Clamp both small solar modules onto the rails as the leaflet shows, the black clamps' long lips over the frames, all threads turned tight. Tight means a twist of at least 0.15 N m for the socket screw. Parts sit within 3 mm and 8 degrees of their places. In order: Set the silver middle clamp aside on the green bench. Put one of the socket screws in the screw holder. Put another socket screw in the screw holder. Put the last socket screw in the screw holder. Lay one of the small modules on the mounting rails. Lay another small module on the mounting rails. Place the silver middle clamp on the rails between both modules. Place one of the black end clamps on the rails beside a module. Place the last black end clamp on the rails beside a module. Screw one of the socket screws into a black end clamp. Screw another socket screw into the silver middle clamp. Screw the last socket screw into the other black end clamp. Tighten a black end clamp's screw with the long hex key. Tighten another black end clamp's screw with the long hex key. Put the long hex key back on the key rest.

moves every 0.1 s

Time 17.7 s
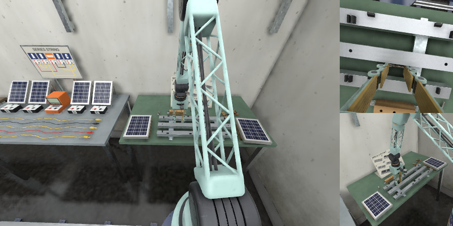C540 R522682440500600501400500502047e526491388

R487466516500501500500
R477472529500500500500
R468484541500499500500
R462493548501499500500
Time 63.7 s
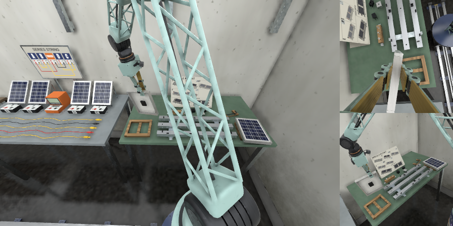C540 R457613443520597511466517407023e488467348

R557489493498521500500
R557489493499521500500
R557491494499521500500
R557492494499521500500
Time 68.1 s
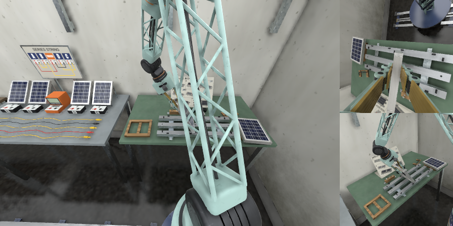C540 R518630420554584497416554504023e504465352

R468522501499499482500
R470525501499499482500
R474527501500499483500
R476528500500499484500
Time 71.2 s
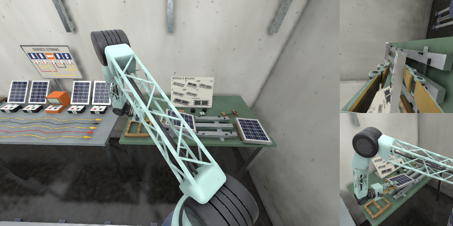C540 R495662420595531497469595501043e445528384

R499505500
R498511500500499500500
R498517500
R498520500
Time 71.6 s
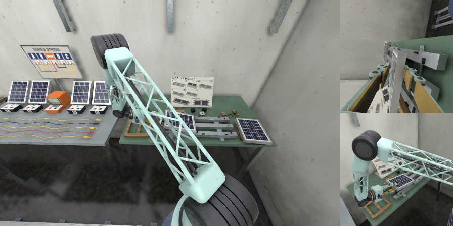C540 R494667421595531497469595501043e444532384

R498521500
R498521500
R498519500
R498515500
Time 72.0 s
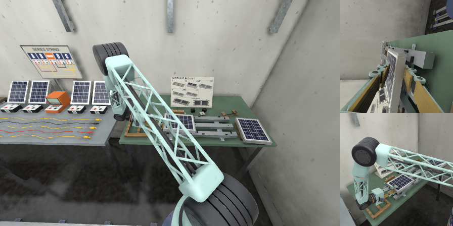C540 R492675421595531497469595501043e441540387

R499511499
R499509500
R499507500
R499506500
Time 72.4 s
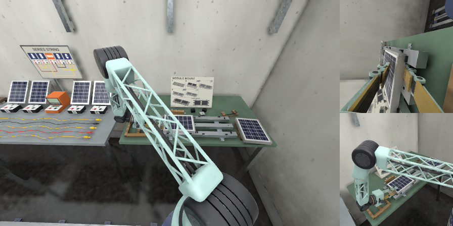C540 R492679421595531497469595501043e440544388

hold
hold
hold
R493500500
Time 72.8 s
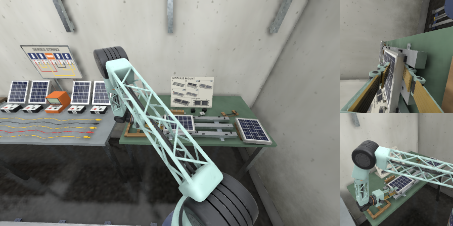C540 R492680421595531497469595501043e440544388

R486498500
R478492500
R477485501499501501500
R487470499495506506500
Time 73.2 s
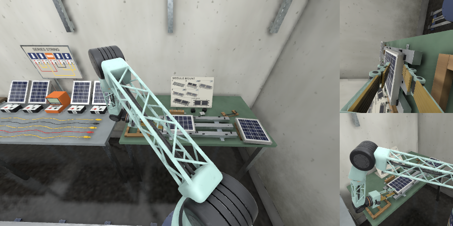C540 R483675420595532496468595500043e437543385

R503457497490513511500
R520455495485519517500
R529464492482522521500
R535473490482522522500
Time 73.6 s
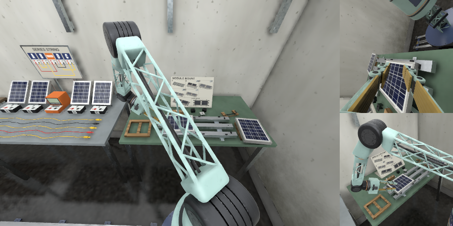C540 R491659418579550465444582492043e457522388

R537478490483521521500
R537483490484520521500
R536487490486519521500
R536488490488518521500
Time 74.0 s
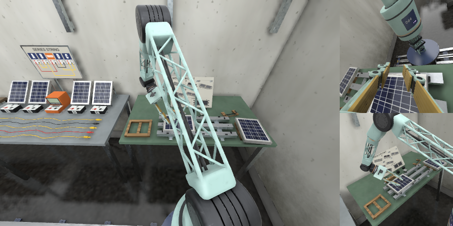C540 R506652413548560437420559495043e486511395

R536491490490518521500
R536492490491518522500
R535493489493517522500
R533494490495517521500
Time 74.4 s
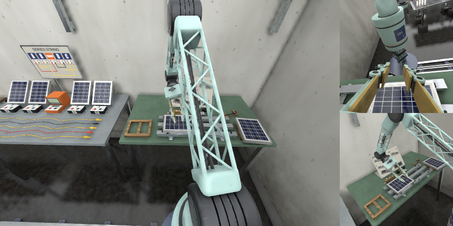C540 R520649409511562422406531511043e516506399

R533494490496517520500
R533496491497517520500
R532497491499517520500
R532497491500517520500
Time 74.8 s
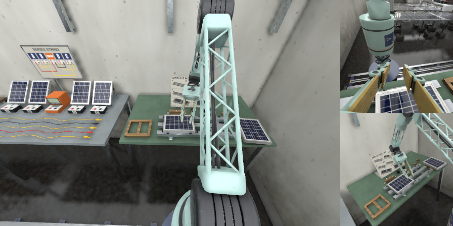C540 R534647405474558423406503534043e545504399

R532497491501517519500
R532498491502518518500
R532498490503518518500
R532499491504518517500
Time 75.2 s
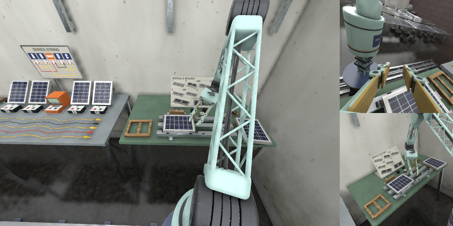C540 R547646401440549436421477557043e574505395

R531500492505519517500
R531500491506519516500
R531501491507520515500
R531501491507520514500
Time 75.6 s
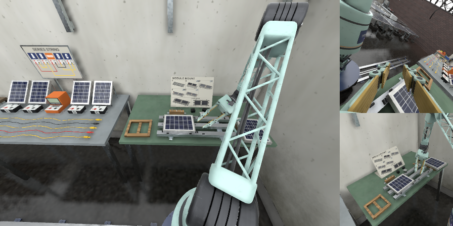C540 R561646398415536462448455573043e601509386

R532501491508521513500
R532501491509522512500
R532502490509522511500
R533503491509523510500
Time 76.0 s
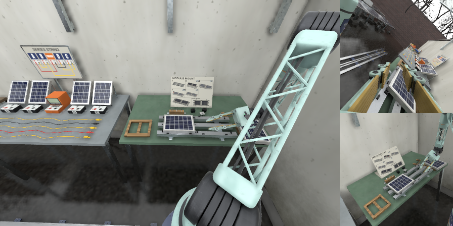C540 R574647394403523496482439577043e627515372

R534503491509524509500
R535503490510525507500
R536504490510526506500
R538505489510527505500
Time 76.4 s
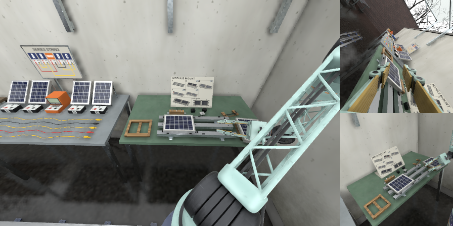C540 R589648390407510535518428567043e651522353

R540507489510528503500
R542507488510529501500
R545509487509531499500
R548511486508533496500
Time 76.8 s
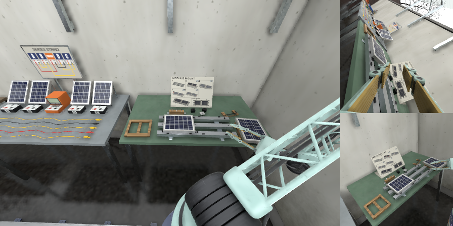C540 R608652384431501573543420541043e670532329

R552514485506534492500
R554517485504533488500
R554521486501532483500
R554525486497530480500
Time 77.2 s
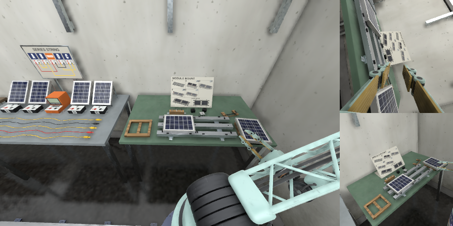C540 R631660378473505596539409515043e682541306

R551531488493526476500
R548537491490523474500
R538542498488518475500
R525543505488512480500
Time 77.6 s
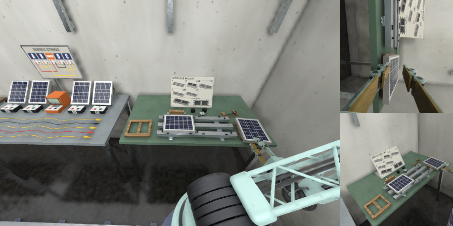C540 R649676375507520598510402520043e686548300

R512534509490506487500
R504520510
R500507507
R499502504499501500500
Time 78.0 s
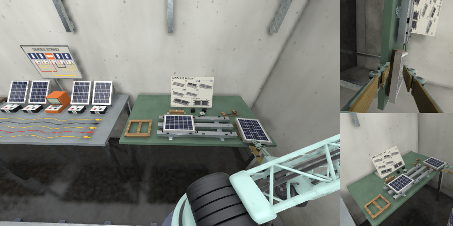C540 R651684378511525596503403525043e686553308

hold
hold
hold
R500500503
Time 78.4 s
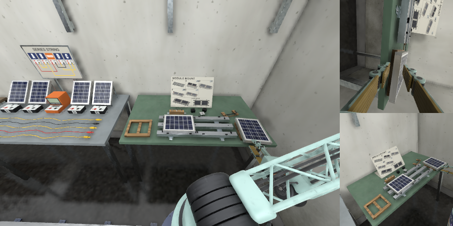C540 R651684378512526596503403526043e686553309

R501501507
R502502512
R503501515
R502501517
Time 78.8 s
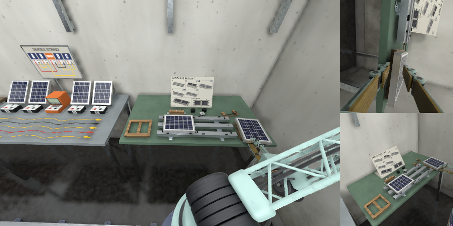C540 R652684383512526596503403525043e684553314

R502500517
R502500513
R502499508
R501500504
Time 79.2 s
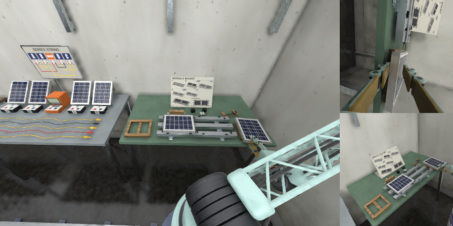C540 R653684388512526596504403526042e681551320

hold
hold
R500501501500500500460
R500500501500500500460
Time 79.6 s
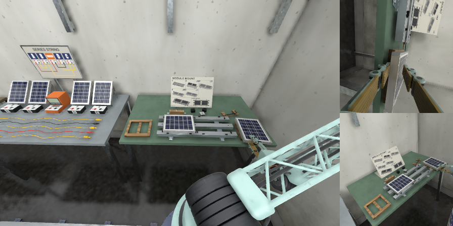C540 R653684388512526596503403526041e681551321

R500500500500500500460
R500500500500500500462
hold
hold
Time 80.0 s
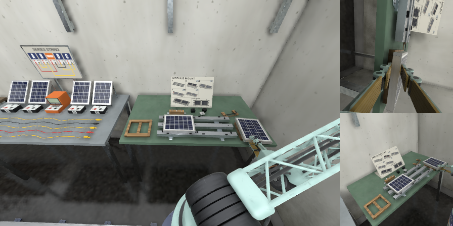C540 R653684388512525596503403525029e681552321

R500500500
hold
hold
R500490501
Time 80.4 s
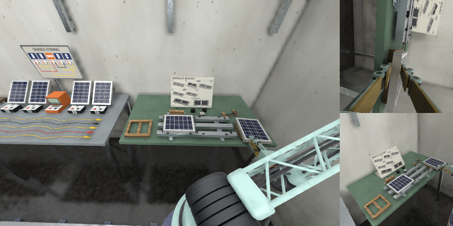C540 R653684388512525596503403525029e682552321

R500479502
R501469504495500500500
R501465507493500501500
R501465509491500501500
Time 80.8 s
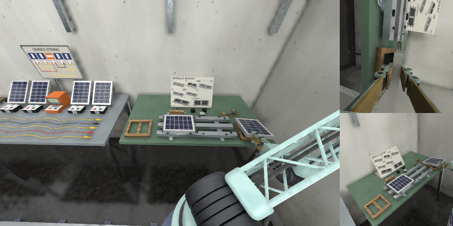C540 R653671390512531594504405531024e674535321

R501472510489500501500
R501475510488500501500
R501477510488500501500
R501477511488500501500
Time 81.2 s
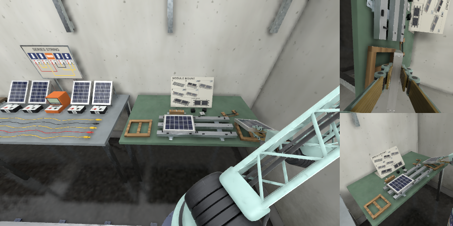C540 R654661395510549587506413548024e654505324

R501478513488500501500
R501479515488501501500
R501479517488501500500
R501477520487501500500
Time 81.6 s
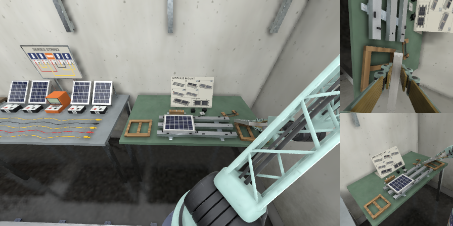C540 R654652401508566575509425565024e631483326

R502476524486500501500
R503476525486500501500
R503480523489501500500
R502484520492502499500
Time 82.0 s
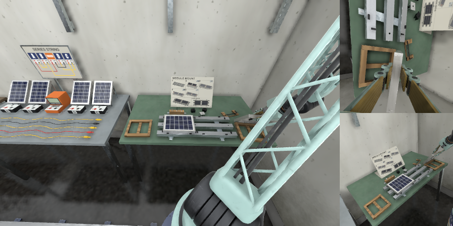C540 R656644411506581558510442580024e611470328

R502487517494501500500
R504488514496499501500
R507489510497498502500
R508489510498499502500
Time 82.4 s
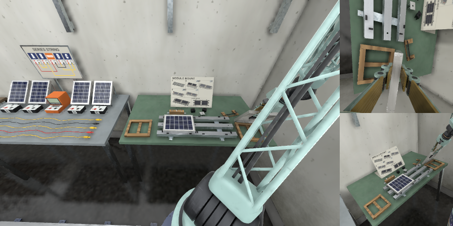C540 R657639416503586550511450586024e605468330

R508489510497499503500
R509489510496499502500
R510488512496499503500
R512488515496499503500
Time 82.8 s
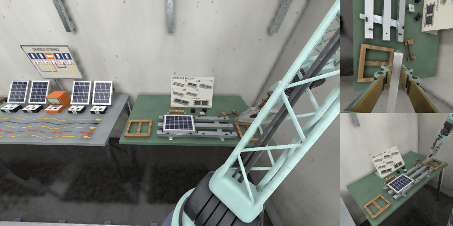C540 R661635420496591542512459590023e606469332

R513488516495498504500
R515486519494498505500
R520485525491498506500
R522482528490498507500
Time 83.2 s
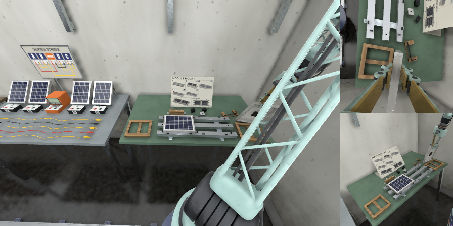C540 R669629429485595527512475596024e611475339

R517478522493498504500
R505473513499497501500
R487470506503491497500
R472472502502485496500
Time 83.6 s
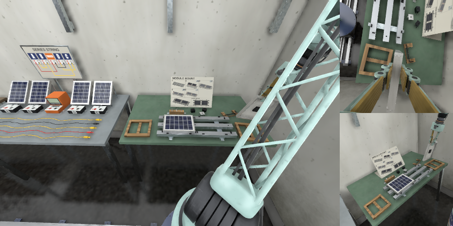C540 R668619434482596521502480598023e612479344

R456477499499480496500
R448483499498477497500
R443487500499476498500
R443488499498477499500
